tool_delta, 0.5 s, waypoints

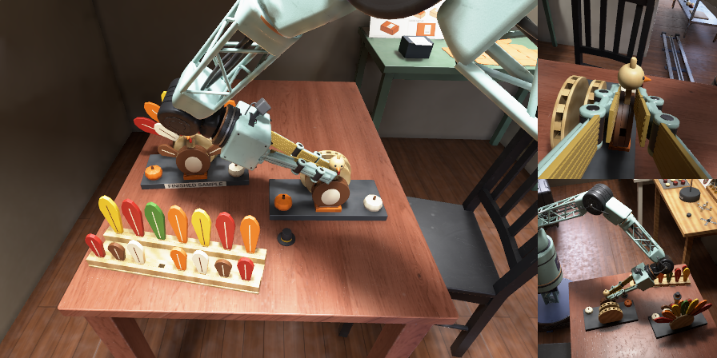R 136 473 581, 88 47 2, 2 1 -100, 22. Base. Camera 616, 1 65 76, 100 -2 0

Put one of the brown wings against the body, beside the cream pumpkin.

R500513423499490502504 B500500500
